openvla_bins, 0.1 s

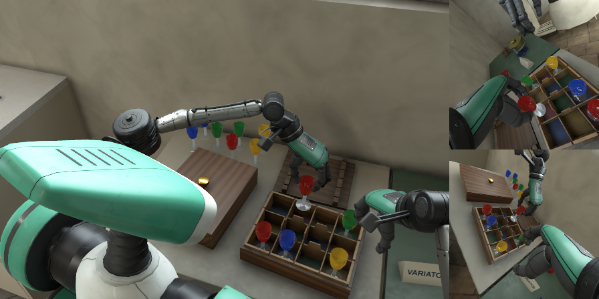R 292 166 762, 4 75 67, -20 -65 74, 53, tips 15 13 124, 24 80 125, 7 81 125, -10 41 66, -21 39 59. L 206 83 959, 4 74 67, -90 -26 34, 31, tips 15 -22 124, 24 -67 126, 6 -69 125, -10 -43 56, -22 -42 51. Base. Camera 880, -4 -75 -66

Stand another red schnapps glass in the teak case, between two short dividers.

128 128 128 128 128 128 140 128 128 128 128 128 128 128 128 128 128 128 128 128 128 128 127 136 134 124 128 128 43 128 128 128 128 128 128 128 128 128 128 128 128 128 128 128 128 128 128
